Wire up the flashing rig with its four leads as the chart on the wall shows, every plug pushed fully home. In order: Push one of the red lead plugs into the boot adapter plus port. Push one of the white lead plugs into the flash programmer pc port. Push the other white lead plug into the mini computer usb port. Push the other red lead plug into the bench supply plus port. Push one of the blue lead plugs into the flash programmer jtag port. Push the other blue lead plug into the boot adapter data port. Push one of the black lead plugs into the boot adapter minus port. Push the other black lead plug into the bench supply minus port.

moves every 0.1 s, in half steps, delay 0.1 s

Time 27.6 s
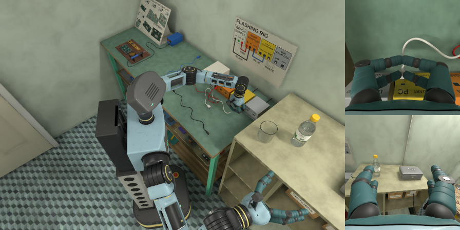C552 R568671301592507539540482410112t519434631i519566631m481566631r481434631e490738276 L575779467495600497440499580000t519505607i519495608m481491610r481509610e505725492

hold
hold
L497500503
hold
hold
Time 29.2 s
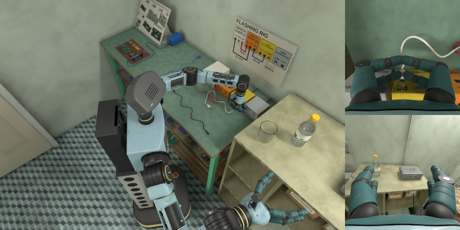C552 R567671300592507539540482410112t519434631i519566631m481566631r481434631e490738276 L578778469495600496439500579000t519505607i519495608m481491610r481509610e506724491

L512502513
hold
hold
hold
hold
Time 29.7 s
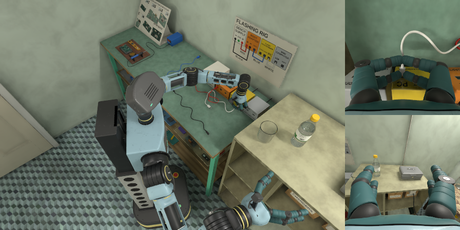C552 R568671300592507539540482410112t519434631i519566631m481566631r481434631e490738276 L579778470495600496439500580000t519505607i519495608m481491610r481509610e507724489

hold
hold
hold
hold
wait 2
L497500501
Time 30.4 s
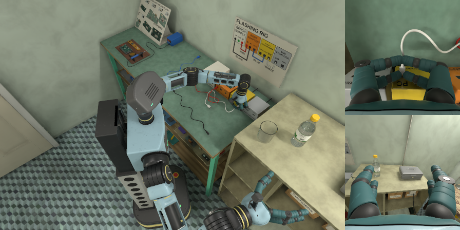C552 R568671301592507539540482410112t519434631i519566631m481566631r481434631e490738276 L580778471495600496439500580000t519505607i519495608m481491610r481509610e507724489

L496500501
L494500500504500495500
L494498498508500490500
L494498498
hold
hold
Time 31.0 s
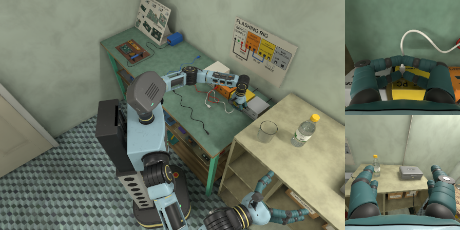C552 R568671301592507539540482410112t519434631i519566631m481566631r481434631e490738276 L579778470499600499439500579000t519505607i519495608m481491610r481509610e506724491

L498500499501500498500
hold
hold
hold
L499498502
hold
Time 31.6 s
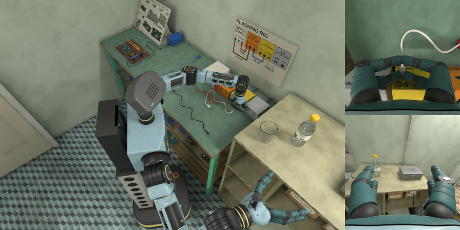C552 R568671301592507539540482410112t519434631i519566631m481566631r481434631e490738276 L579779470500600500439500580000t519505607i519495608m481491610r481509610e505724492

L501498503
L501500504
L502498505
hold
hold
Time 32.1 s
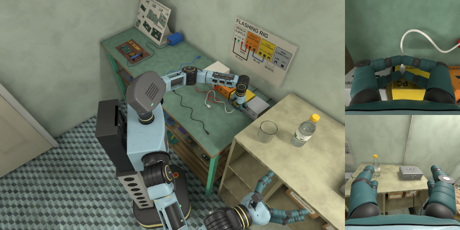C552 R568671301592507539540482410112t519434631i519566631m481566631r481434631e490738276 L580779471500600500439500579000t519505607i519495608m481491610r481509610e506724491

hold
L502500505
L506500506
hold
hold
hold
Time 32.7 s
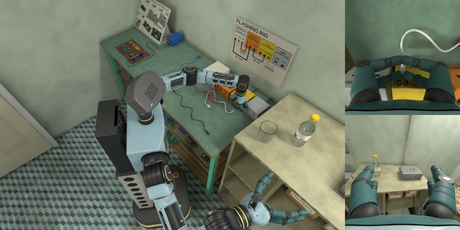C552 R567671300592507539540482410112t519434631i519566631m481566631r481434631e490738276 L580779471500600500439500580000t519505607i519495608m481491610r481509610e506724491

hold
L499500504
L496500501
L494500498t500496496i500509493m500513489r500488490
Lt500502499i500500498m500504495r500496496
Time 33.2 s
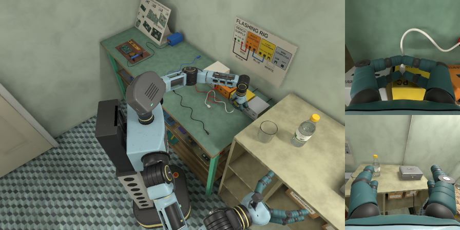C552 R568671301592507539540482410112t519434631i519566631m481566631r481434631e490738276 L581779471500600500439500579000t519505607i519495608m481491610r481509610e506724491

Lt500507501i500494501m500498498r500502499
Lt500506502i500493502m500497499r500503500
Li500495502m500497500r500504500
L496498501r500502500
L492500497499502502500
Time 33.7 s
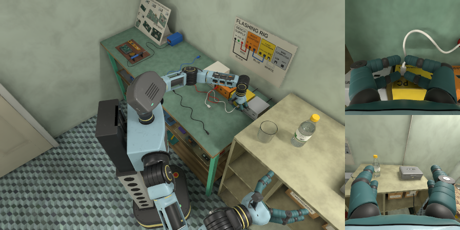C552 R568671301592507539540482410112t519434631i519566631m481566631r481434631e490738276 L580779471500600500439500579006t519511609i519489609m481489609r481511609e506724491

L487500493497502503500
L481500489497500503500
L477498488496500505500
L479500488
L482500490
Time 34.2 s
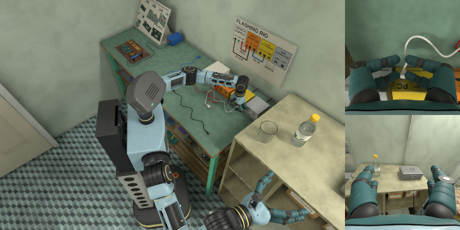C552 R568671301592507539540482410112t519434631i519566631m481566631r481434631e490738276 L578779469499600499440500580007t519512609i519488609m481488609r481512609e505725492

hold
L492500497499500502500
hold
Lt500495500i500505500m500505500r500495500
hold
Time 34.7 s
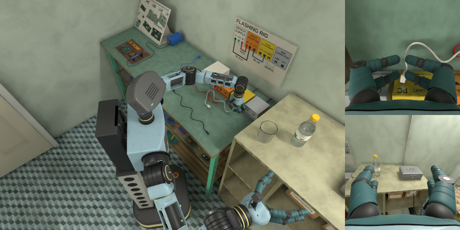C552 R568671301592507539540482410112t519434631i519566631m481566631r481434631e490738276 L576779468497600498440500580007t519512609i519488609m481488609r481512609e504725493

Lt500495500i500505500m500505500r500495500
Lt500496500i500505500m500505500r500495500
Lt500497497i500504497m500504497r500496497
L501500503t500493495i500510492m500509493r500491493
L504500506t500490492i500515487m500514488r500486488
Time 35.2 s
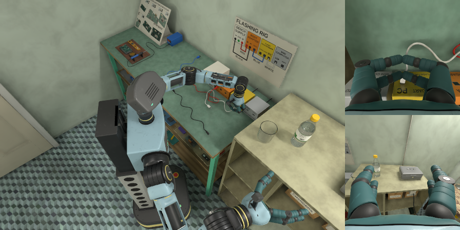C552 R568671301592507539540482410112t519434631i519566631m481566631r481434631e490738276 L576779468497600498440500580000t519506609i519494609m481494609r481506609e504725493

L507500509t500490491i500515486m500515487r500485487
L507500509t500490492i500515487r500486488
L509500510m500514488
L508500507
L504500506
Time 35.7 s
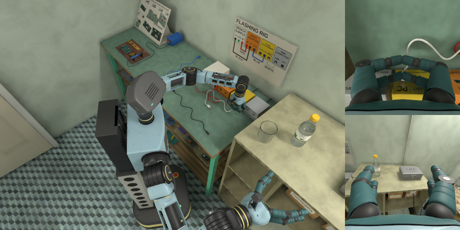C552 R568671301592507539540482410112t519434631i519566631m481566631r481434631e490738276 L578779469497600498440500580000t519504608i519495608m481495608r481505608e505725492

hold
hold
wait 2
L497496501t500493494i500512489m500511490r500489490
L496494501t500502498i500502495m500501496r500499496
L496492499t500511500i500489500m500489500r500512500
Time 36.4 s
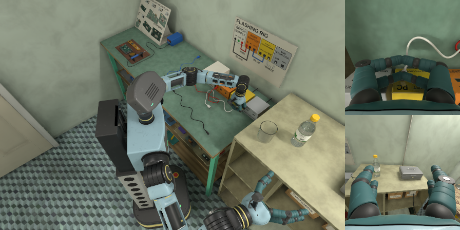C552 R568671301592507539540482410112t519434631i519566631m481566631r481434631e490738276 L578779469497600498440500580000t519505608i519495608m481495608r481505608e506725491

L494490498t500514501i500485501m500485501r500515501
L496490499t500512502i500486502r500514502
L496490499t500507501m500492501
L496492501
hold
